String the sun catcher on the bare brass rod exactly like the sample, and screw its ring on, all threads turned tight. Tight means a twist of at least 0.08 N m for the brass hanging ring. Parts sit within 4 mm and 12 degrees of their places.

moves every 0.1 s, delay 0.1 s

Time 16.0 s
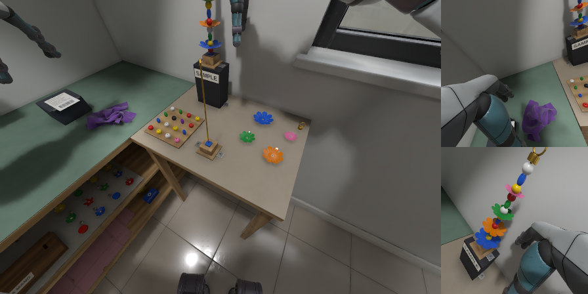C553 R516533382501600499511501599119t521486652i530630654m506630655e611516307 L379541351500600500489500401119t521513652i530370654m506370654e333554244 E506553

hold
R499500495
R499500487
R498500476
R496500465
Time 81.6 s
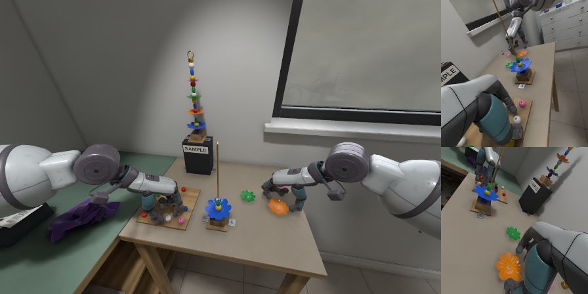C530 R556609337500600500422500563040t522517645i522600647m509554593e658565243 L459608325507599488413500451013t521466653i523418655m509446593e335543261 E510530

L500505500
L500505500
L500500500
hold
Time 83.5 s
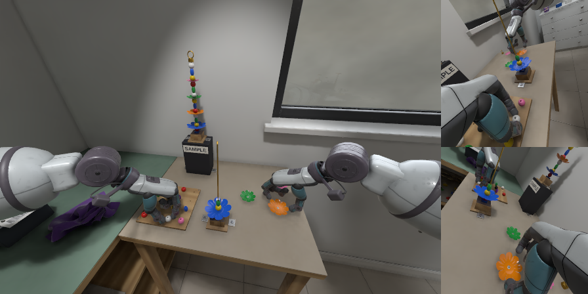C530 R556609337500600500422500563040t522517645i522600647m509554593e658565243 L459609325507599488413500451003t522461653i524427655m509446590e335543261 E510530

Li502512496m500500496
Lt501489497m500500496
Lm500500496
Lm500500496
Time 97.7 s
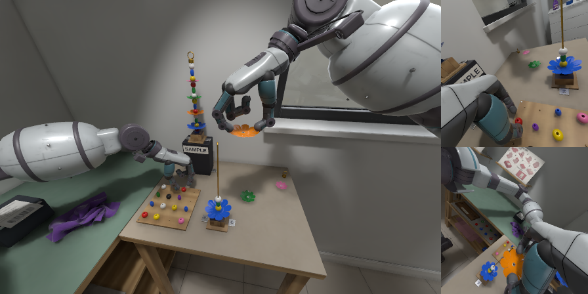C530 R513533327500600500400500491030t523524638i524592639m509556579e625535289 L464605357507599488414500450013t521465653i523418655m509445593e348545283 E510530

R472506494
R487510496
R497508498
R500503500
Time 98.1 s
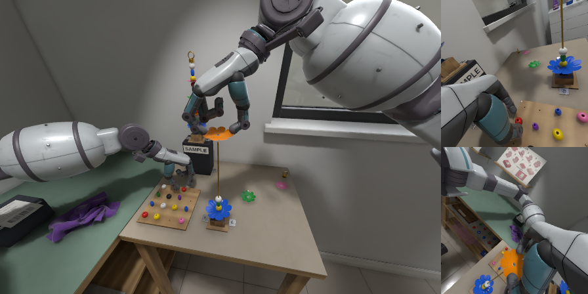C530 R500535324500600500400500491030t523524638i524592639m509556579e618534295 L464605357507599488414500450013t521465653i523418655m509445593e348545283 E510530

hold
hold
hold
R501501501
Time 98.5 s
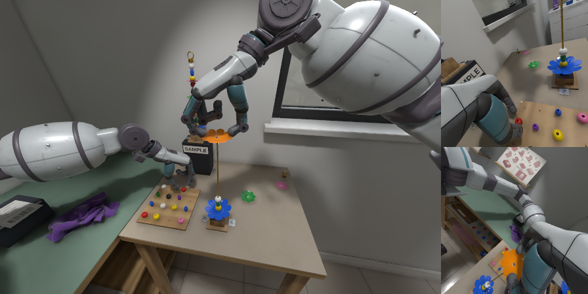C530 R500536324500600500400500491030t523524638i524592639m509556579e618534294 L464605357507599488414500450013t521465653i523418655m509445593e348545283 E510530

R501503502
R500505502
R500505501
R500506500
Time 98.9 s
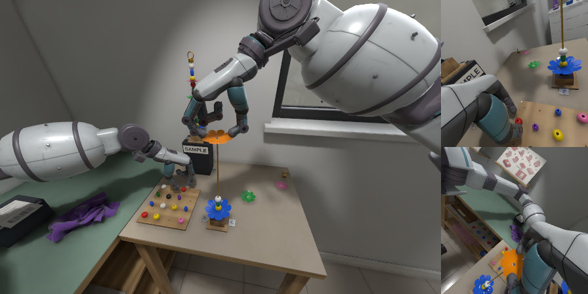C530 R500537325500600500400500491030t523524638i524592639m509556579e618535294 L464605357507599488414500450013t521465653i523418655m509445593e348545283 E510530

R500506499
R500504499
R500501500
hold
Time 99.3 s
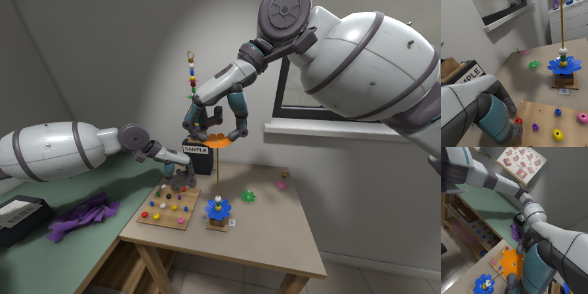C530 R500539325500600500400500491030t523524638i524592639m509556579e619536294 L464605357507599488414500450013t521465653i523418655m509445593e348545283 E510530

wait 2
R500501500
R500508501497500499500
R500518502493500499500
R499529503489500499500
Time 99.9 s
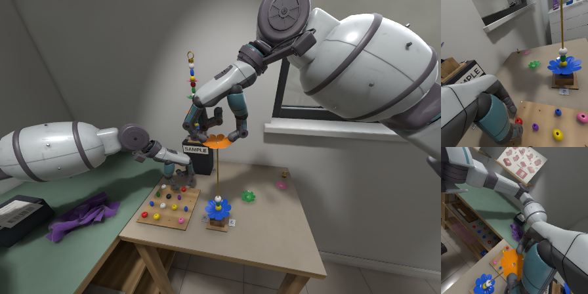C530 R500541325501600497400500491030t523524638i524592639m509556579e618539295 L464605357507599488414500450013t521465653i523418655m509445593e348545283 E510530

R500538504487500499500e497523502
R500543504487500499500e499524500
R500544503490500499500
R500544501494500499500
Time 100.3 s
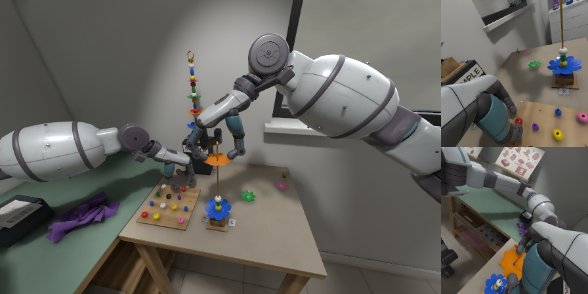C530 R500555325502598481400500491030t523524638i524592639m509556579e617546295 L464605357507599488414500450013t521465653i523418655m509445593e348545283 E510530

R500544500
R500543500e506522493
R500540500e506518493
R500531500
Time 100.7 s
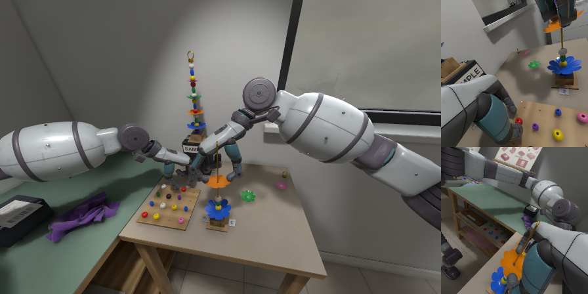C530 R500574325502597475400500491030t523524638i524592639m509556579e618557293 L464605357507599488414500450013t521465653i523418655m509445593e348545283 E510530

R499520500
R500510500t499504503i500497502m500499503
R500503500t497497509i499500506m500500507
Rt498492510i498508510m500497510
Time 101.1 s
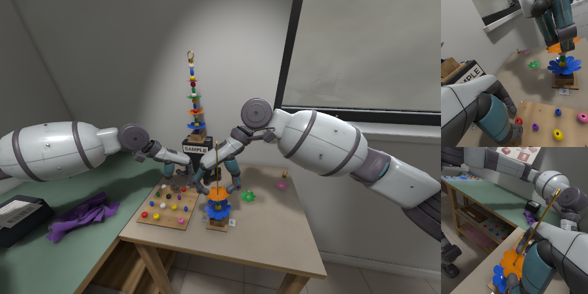C530 R500584325502597476400500491030t523524638i524592639m509555579e619562292 L464605357507599488414500450013t521465653i523418655m509445593e348545283 E510530

Rt500489508i498507508m500499510
Rt501490504i499507505m500500507
Rt498497500i499504502
Ri500502500
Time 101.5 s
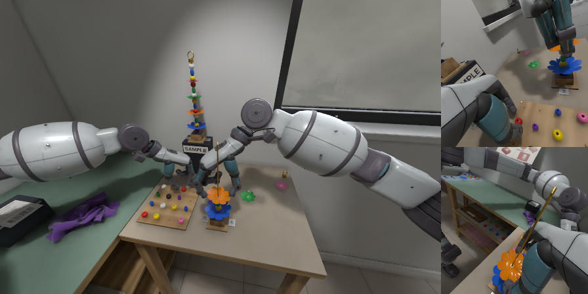C530 R500584325502597476400500491044t523513649i522601650m509554592e619562292 L464605357507599488414500450013t521465653i523418655m509445593e348545283 E510530

Rt499503499
Rt501501500
Rt500501500
Ri500499500
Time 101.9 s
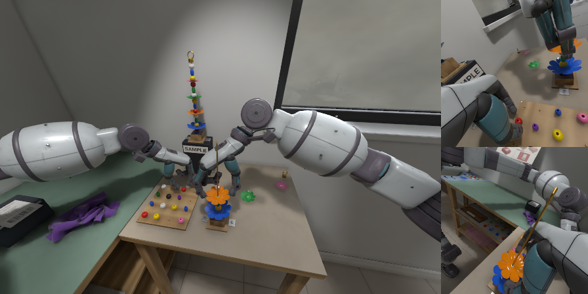C530 R500584325502597476400500491043t521515649i522602650m509554593e619562292 L464605357507599488414500450013t521465653i523418655m509445593e348545283 E510530

hold
Rt499500500
R500498500
R500489501t500500501
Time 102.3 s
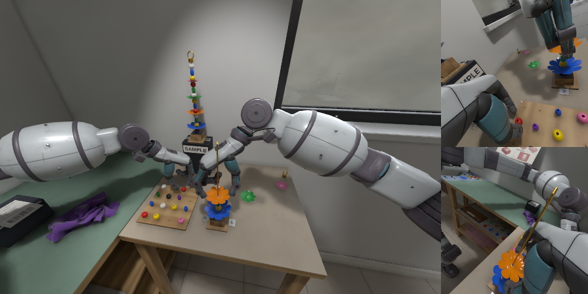C530 R500584325502597476400500491043t520515648i522602650m509554593e619562292 L464605357507599488414500450013t521465653i523418655m509445593e348545283 E510530

R500482505
R498482518t499500500
R499490531501501500500t501502497i500497497e488490510
R505502534502505500500t503505491i501495492e496494504
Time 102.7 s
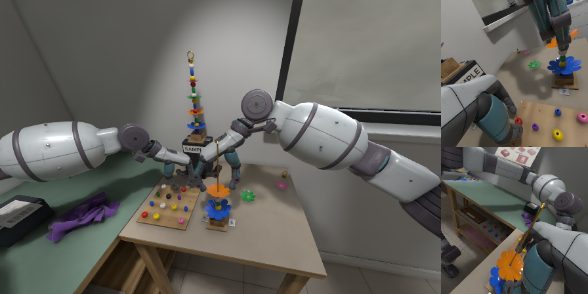C530 R500577331502597476400500491043t520515649i522601650m509554593e615558295 L464605357507599488414500450013t521465653i523418655m509445593e348545283 E510530

R514513530504509499500t503505491i501496492
R524522520506513499500t501505498i500497500
R529527512508516499500t501511498i501489498m500500497
R531530508508517499500t500502499i500498499m500501500
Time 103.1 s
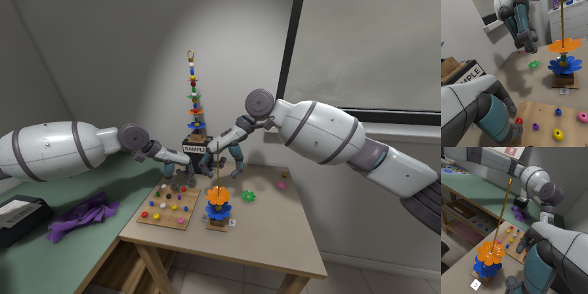C530 R505582341501598480400501503034t523520641i523596643m509554593e619559292 L464605357507599488414500450013t521465653i523418655m509445593e348545283 E510530

R530530508508516499500t501505498i501495497m500500498e532508471
R529530509508516499500t501507498i501494498m500500496e530507471
R529530509508516499500t501506499i501494498e527508471
R528530508507515499500t500492499i499508499m500500503
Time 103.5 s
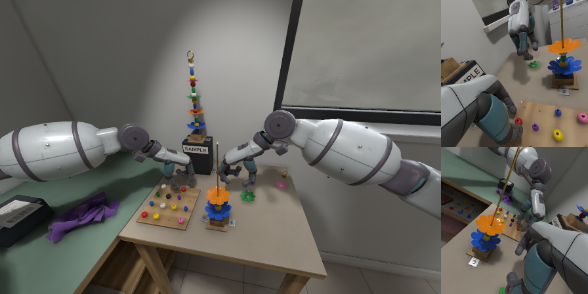C530 R518595346499600492404502528023t523528640i524588641m509555590e633563280 L464605357507599488414500450013t521465653i523418655m509445593e348545283 E510530

R525527507506513499500
R519524506
R513520505501502500500t499497500
R507512503
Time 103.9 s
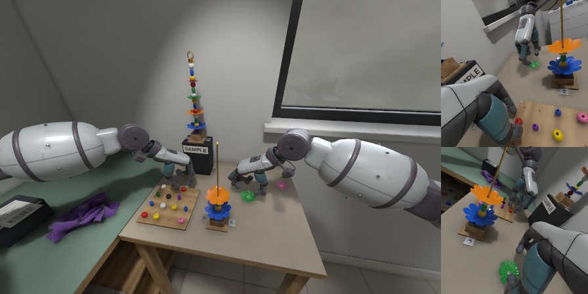C530 R528607349500600499410500544033t523521639i523595640m509554592e640567270 L464605357507599488414500450013t521465653i523418655m509445593e348545283 E510530

hold
R500499500501500499500t501500500
hold
hold
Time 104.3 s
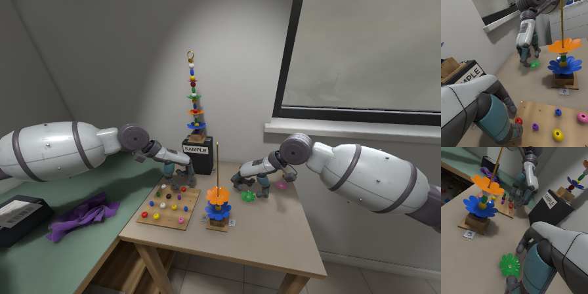C530 R530610350500600500410500544034t523521639i523596640m509555593e641569269 L464605357507599488414500450013t521465653i523418655m509445593e348545283 E510530

hold
L500503500
L500505500
L500506500
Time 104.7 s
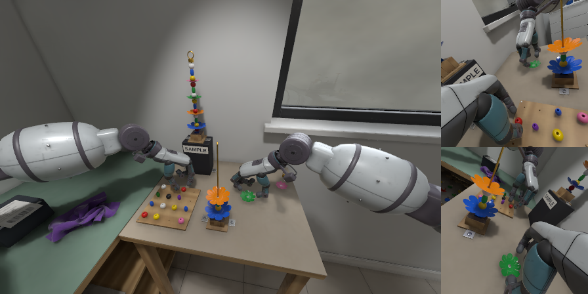C530 R530610350500600500410500544034t524521639i523596640m509555593e641569269 L464606357507599488414500450013t521465653i523418655m509445593e348545283 E510530

L500506500
L500506500
L500506500
L500506500
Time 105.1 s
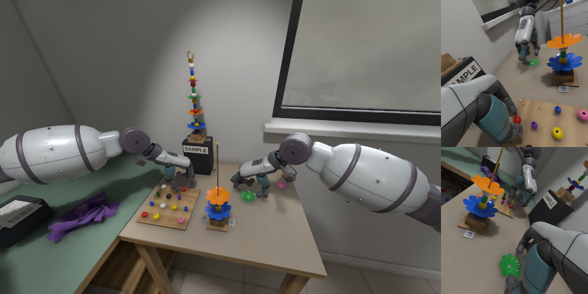C530 R530610350500600500410500544034t524521639i523596640m509555593e641569269 L464608357507599488414500450013t521465653i523418655m509445593e348546283 E510530

L500506500
L500505500
L500500500
hold
hold
